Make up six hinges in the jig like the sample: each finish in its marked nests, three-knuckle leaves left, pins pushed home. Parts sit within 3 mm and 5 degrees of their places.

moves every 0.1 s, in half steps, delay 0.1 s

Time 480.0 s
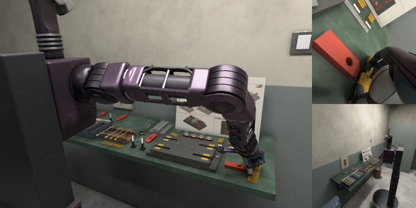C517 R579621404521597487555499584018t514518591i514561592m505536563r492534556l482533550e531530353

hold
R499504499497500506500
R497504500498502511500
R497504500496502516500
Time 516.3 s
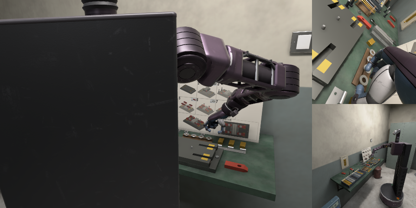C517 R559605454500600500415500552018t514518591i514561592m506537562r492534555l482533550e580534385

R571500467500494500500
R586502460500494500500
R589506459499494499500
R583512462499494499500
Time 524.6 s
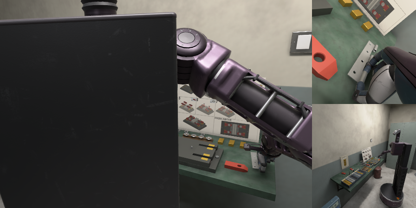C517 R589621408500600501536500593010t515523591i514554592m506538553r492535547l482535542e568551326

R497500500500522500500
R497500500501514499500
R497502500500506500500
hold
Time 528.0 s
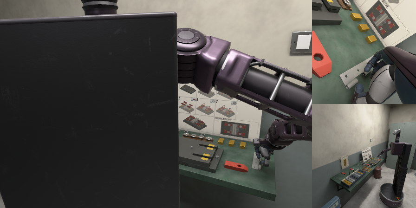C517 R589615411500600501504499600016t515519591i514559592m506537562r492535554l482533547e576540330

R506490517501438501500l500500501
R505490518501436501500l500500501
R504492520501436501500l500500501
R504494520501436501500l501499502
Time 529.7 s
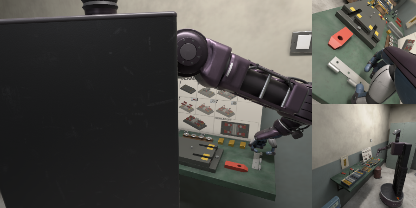C517 R594613420497600501412497548016t515519591i514559592m506537562r492534555l482533550e581543363

R494526497501502501500t500502499i500498499m500500501r500501500l500499500e496510510
R496528499t501505499i501495499m500500499r500500499l500500499
R499528499t500499501i500499501m500500501r500500501l500500501
R496524499t500503500i501495499m500500499r500500499l500500499
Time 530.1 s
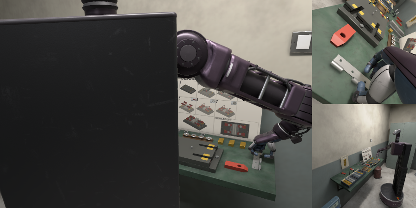C517 R594617419497600502413496548009t514523589i515555590m506537562r492534555l482533550e580545364

R496520499t500498501i500503501m500500501r500500501l500500501
R496514499i499503501
R497510500
R497508500
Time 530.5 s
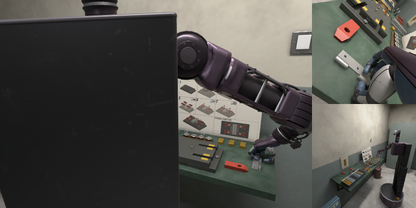C517 R593621419496600502413496549010t515523590i515555591m506537562r492534556l482533550e578548366

hold
hold
Ri500502501
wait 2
Rt500505500i500496501
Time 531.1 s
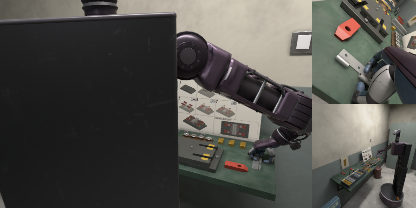C517 R593622419496600502413496549011t515522590i515556591m506537562r492534556l482533550e578549367

hold
Ri500496501
Rt500502500i500496501
Ri500496501
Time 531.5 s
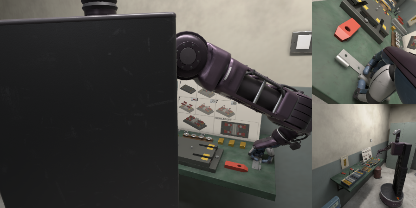C517 R593622420496600502413496549004t515527590i515551591m506537562r492534556l482533550e578549367

Rt500497500
Ri500496501
hold
Rt500503499i500499500r500500499l500500499
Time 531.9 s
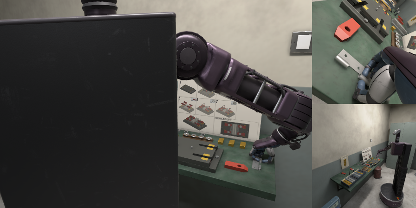C517 R593622420496600502413496549003t515525590i516546591m506537562r492534556l482533550e578549367

Rt500506498i500499499m500500497r500500497l500500498
Rl501500498
Rt500505499i500497499r500500497l501500498
Rm500500497l501500498
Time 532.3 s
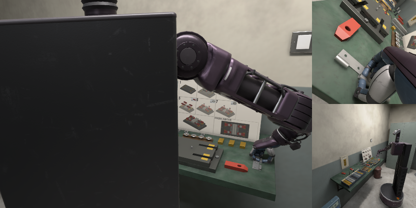C517 R593622419496600502413496549001t515528590i516546590m506537560r492534553l482533548e578549367

Rr500500498
Rm500500497r500500498l500500498
Rt501505498m500500497r500500498
Rr500500498l500500498
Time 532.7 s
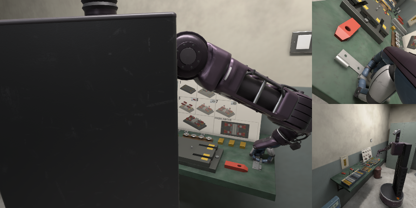C517 R593622419496600502413496549001t514528590i516546590m506537556r492534551l482533546e578549367

hold
Rm500500498r500501498l500501498e504490504
Re509480508
Re510474512
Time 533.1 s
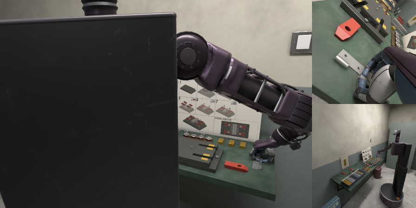C517 R593622419496600502413496548000t515528590i516546590m506537554r492534549l482534544e578548367

Re509476511
Rm500501499r499501499l500501499e508478512
Re506480514
hold
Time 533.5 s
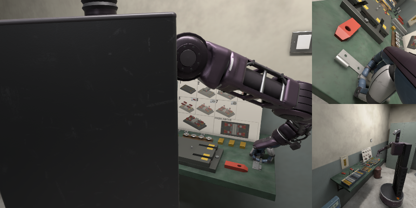C517 R593622419496600502413496549001t515528590i516546590m506537553r492535547l482535543e580543369

Re503484514
R499500499
R499496499
R499492499
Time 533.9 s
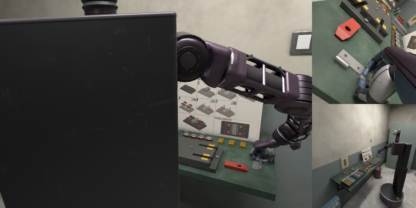C517 R593622419496600502413496548001t515529590i516546591m506538552r491535547l482535543e581540371

R499488499t500504499i501495498r500501500
R497482500
R497474500
R497464500
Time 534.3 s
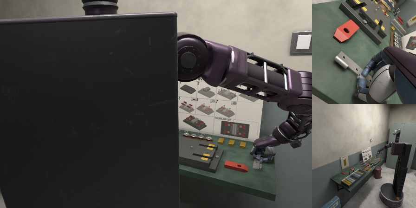C517 R594620419497600502413496549000t515529590i516546591m506538552r491536547l482535543e582538370

R494452500t501505498i501494497
R485434502
R472416507
R450412513500500500500
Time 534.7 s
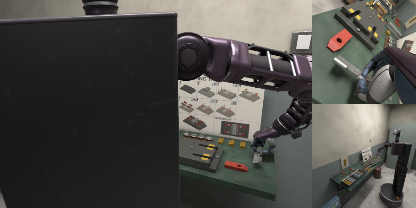C517 R592610420497600502413496549000t515529590i516545592m506538552r491536547l482535543e585528368

R426418519499500499500
R403436523
R391458527
R382478531500500500500e500490497
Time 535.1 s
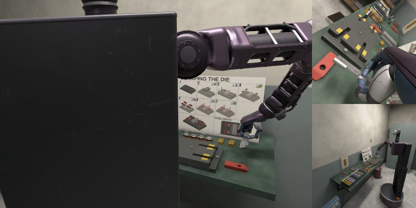C517 R578596423498600501413498549000t515529591i516545592m506538552r491536547l482535543e587508368

R381490532e501518499
R378496532e502538504
R378500532500500500500
R377500534
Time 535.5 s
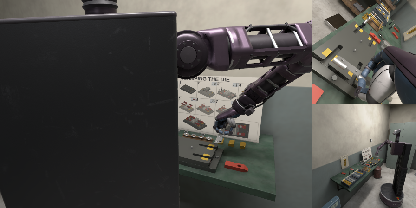C517 R555594429499600501412498548000t515529591i516545592m506538552r491536547l482535543e587509368

R378500535
R380500533
R380500533500502497500
R378500535
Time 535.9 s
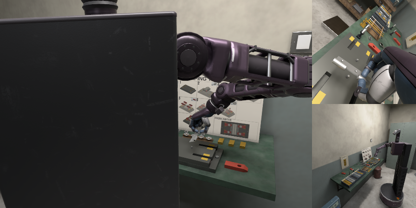C517 R533594434499600500413499548000t515529591i516545592m506538552r491536547l482535543e585529369

R378500535
R381500532
R391500527
R406498522
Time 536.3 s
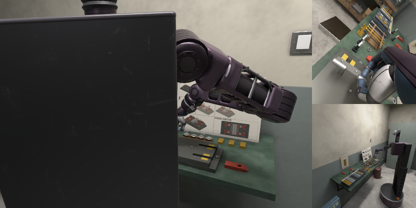C517 R510594441500600500413500549000t515529591i516545592m506538552r491536547l482535543e575549379

R424498517
R447498514500500497500
R462500509
R476500505
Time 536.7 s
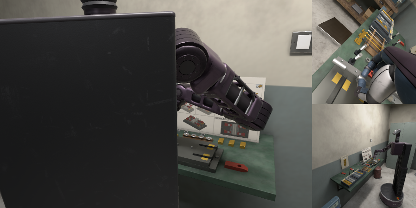C517 R497594444501600500413501549000t515529591i516545592m506538552r491536547l482535543e565558388

hold
R496498499
hold
hold
hold
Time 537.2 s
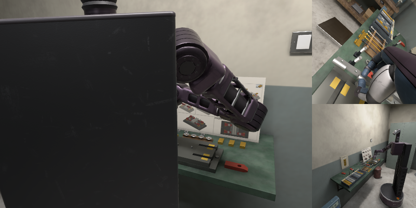C517 R495594445501600500413501549000t515529591i516545592m506538552r491536547l482535543e563559390

hold
R499500499t500505499i502494496
R500500497
hold
hold
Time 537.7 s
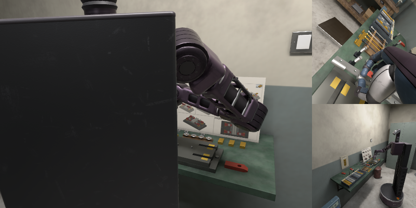C517 R495594444501600500413501549000t515529591i518545592m506538552r491536547l482535543e563559390

hold
B501502499
B505509496
B511521490
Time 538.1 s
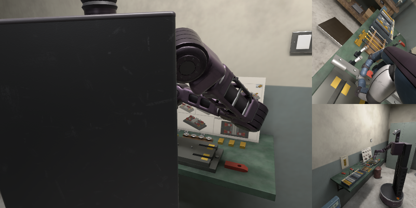C517 R495594444501600500413501549000t515529591i518545592m506538552r491536547l482535543e563559390

B518534483
R489500503 B524544478
B528552474
B530554473
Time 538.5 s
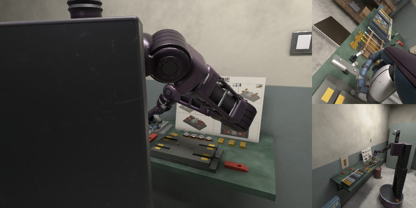C517 R487594449501600500415501553000t515529591i518545592m506538552r491536547l482535543e552560392

B529554473
B527550475
B523542479
B517531484
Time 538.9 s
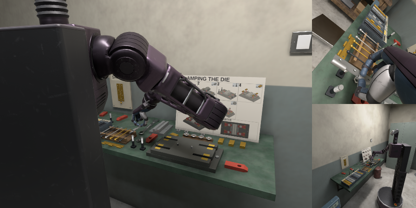C517 R472594459501600500419501559000t515529591i518545592m506538552r491536547l482535543e534559397

Rt502505498i499494495 B510518491
B504509496
B504512495
B507524489
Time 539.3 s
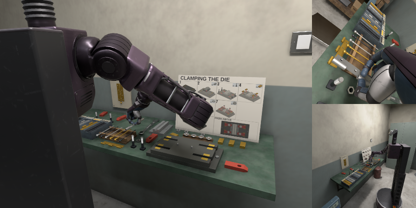C517 R466594464501600500421501562000t515529591i517545592m506538552r491536547l482535543e526559399

R490500502500500500500 B513538483
B517549478
R490500505 B520557475
B520559473
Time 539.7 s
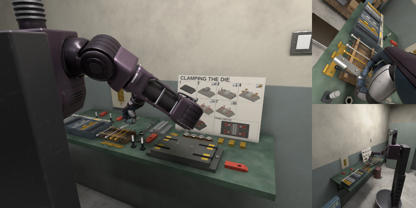C517 R458594468501600500424501565000t516529591i516545591m506538552r491536547l482535543e514560402

B520558473
B519553476
B516545480
B511533485
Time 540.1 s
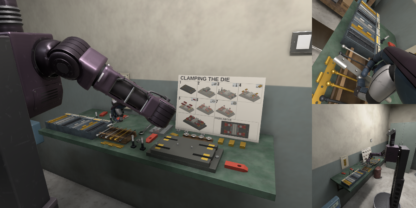C517 R443594476501600500429501570000t516529591i516545591m506538552r491536547l482535543e494559405

B506519491
B502509496
B502512495
B504525489
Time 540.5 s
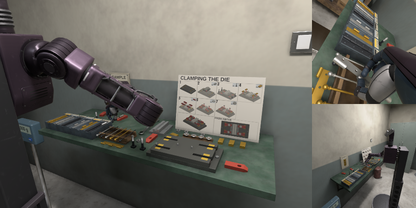C517 R437595481501600499431501573000t516529591i516545591m506538552r491536547l482535543e486559408

Ri500495497 B507540483
B509551478
B511559475
B512562473
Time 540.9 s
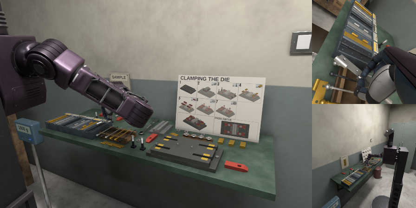C517 R428594484500600500435501576000t516529591i516545592m506538552r491536547l482535543e473560410

B512561473
B510555475
B508546479
B506535485
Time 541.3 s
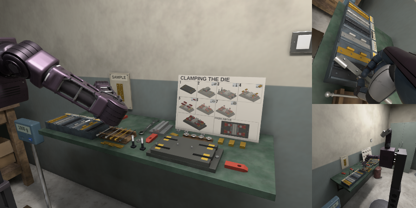C517 R412594492501600500440501580000t516529591i516545592m506538552r491536547l482535543e453559414

B504520491
hold
hold
hold
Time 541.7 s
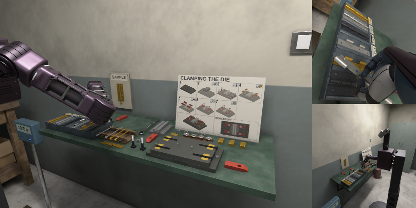C517 R406594495501600499443501582000t516529591i516545592m506538552r491536547l482535543e444559416

hold
Rt499505498i501494496
hold
hold
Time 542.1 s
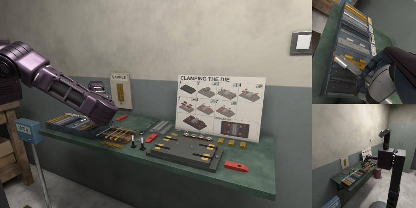C517 R407594495500600500443501582000t516529591i516545592m506538552r491536547l482535543e445559416

hold
hold
hold
R492498506500498500500
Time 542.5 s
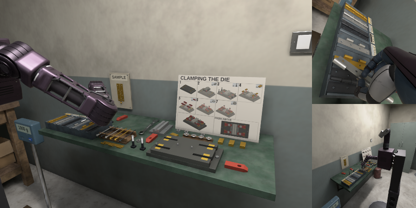C517 R407594495500600500443501582000t515529591i516545592m506538552r491536547l482535543e445559416

R485498511500496500500
R478500515500494503500
R471500520500490503500
R460500531499484504500
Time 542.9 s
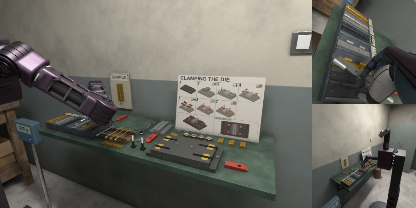C517 R405594496500600500441500581000t515529591i516545592m506538552r491536547l482535543e444560418

R448498542500478506500
R432500557500472508500
R418502566499466510500e467500595
R417512567499462510500e463496599
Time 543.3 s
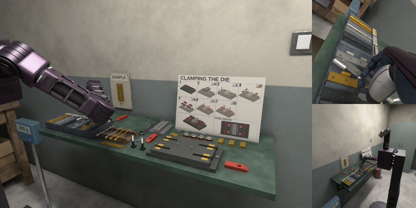C517 R396595504496600499431498572000t515529591i516545592m506538552r491536547l482535543e439563428

R423522563498464509500
R441532546498470509500
R459536530499478507500
R478534515500486503500
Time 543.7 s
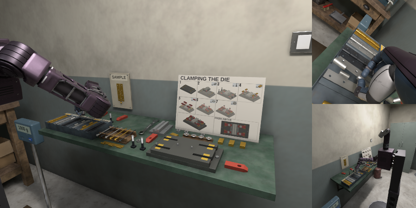C517 R381599515490599495416495554000t515529591i516545592m506538552r491536547l482535543e431563446

R489530506500492503500
R496518502
hold
R497500500501500499500
